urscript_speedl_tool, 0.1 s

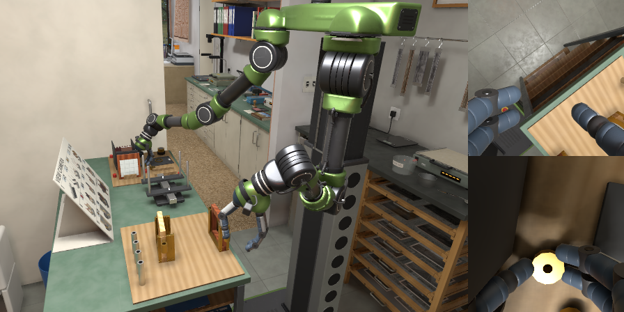R -451 711 1592, -10 99 12, 73 -1 68, 21, tips 0 -19 144, 12 17 145, -12 20 146. L 31 497 677, -24 97 -10, -93 -20 31, 46, tips 0 32 145, 12 -31 147, -12 -31 147. Base. Camera 1605, 2 38 93, 100 -4 0

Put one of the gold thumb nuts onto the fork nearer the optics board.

speedl(in_tool([0.009, -0.001, -0.047, 0.00, 0.00, 0.00]), a=5) # right
rq_move(244) # right
set_thumb([0.000, 0.000, 0.000]) # right
set_index([0.000, 0.000, 0.000]) # right
set_middle([0.000, 0.000, 0.000]) # right
speedl(in_tool([0.000, 0.000, 0.000, 0.00, 0.00, 0.00]), a=5) # left
rq_move(161) # left
set_thumb([0.000, 0.000, 0.000]) # left
set_index([0.000, 0.000, 0.000]) # left
set_middle([0.000, 0.000, 0.000]) # left
set_base([0.000, 0.000, 0.00])
